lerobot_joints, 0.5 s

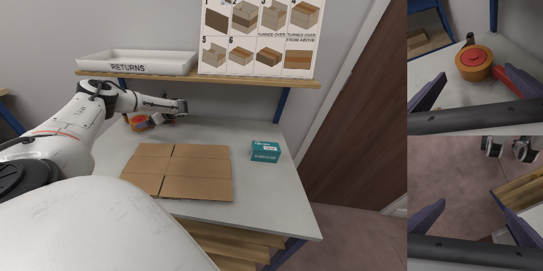R joints 91 53 -62 117 -75 115 -113, 370 -239 1040, 0 0 -100, 0 100 0, 128. L joints 88 66 -117 67 44 -87 119, 405 758 874, -22 84 -50, 97 25 -1, 128. Torso joints 326. Base. Head 46 38. Camera 130 62 1308, 55 57 -61, 72 -70 0
{"right_j1.pos": 91.5, "right_j2.pos": 53.4, "right_j3.pos": -61.9, "right_j4.pos": 117.1, "right_j5.pos": -74.8, "right_j6.pos": 115.4, "right_j7.pos": -112.7, "right_grip.pos": 100, "left_j1.pos": 87.6, "left_j2.pos": 65.9, "left_j3.pos": -116.6, "left_j4.pos": 67.2, "left_j5.pos": 43.7, "left_j6.pos": -87.4, "left_j7.pos": 119.4, "left_grip.pos": 100, "t1.pos": 326.4, "forward.pos": 0.0, "left.pos": 0.0, "turn_left.pos": 0.0, "pan.pos": 45.9, "tilt.pos": 37.8}

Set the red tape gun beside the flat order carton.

{"right_j1.pos": 91.5, "right_j2.pos": 53.3, "right_j3.pos": -61.9, "right_j4.pos": 117.1, "right_j5.pos": -74.8, "right_j6.pos": 115.4, "right_j7.pos": -112.6, "right_grip.pos": 100, "left_j1.pos": 84.8, "left_j2.pos": 66.0, "left_j3.pos": -118.9, "left_j4.pos": 56.3, "left_j5.pos": 45.2, "left_j6.pos": -76.4, "left_j7.pos": 115.5, "left_grip.pos": 100, "t1.pos": 326.4, "forward.pos": 0.0, "left.pos": 0.0, "turn_left.pos": 0.0, "pan.pos": 45.9, "tilt.pos": 37.8}
